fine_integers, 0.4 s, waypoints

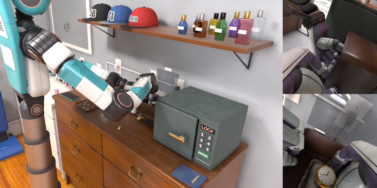R 594 -244 103, 2 17 -98, 99 -12 0, 57, tips 15 12 123, 21 82 123, 5 86 123, -12 77 120, -28 78 107. L 586 -160 122, 52 -44 -73, -9 82 -56, 5, tips 14 -39 121, 20 -59 122, 3 -59 123, -13 -64 119, -28 -57 107. Camera -318 -1053 687, 65 66 -39, 72 -69 3
59434,-24416,10252,-22549,-20042,-1929,5668,1517,1201,12270,2099,8173,12300,495,8566,12299,-1226,7688,11963,-2796,7784,10721,58618,-16043,12175,-3324,25126,-7445,532,1426,-3858,12068,2011,-5913,12204,284,-5868,12343,-1258,-6377,11904,-2755,-5683,10748

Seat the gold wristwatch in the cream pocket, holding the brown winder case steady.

59440,-24450,10694,-22570,-20070,-2030,5990,1457,1013,12278,2116,8356,12298,493,8783,12311,-1226,7838,11963,-2796,7934,10721,58664,-15953,12031,-3399,25120,-7558,0,2175,-5858,11168,2011,-4863,11904,484,-4618,11743,-1258,-6027,11804,-2744,-5678,10759
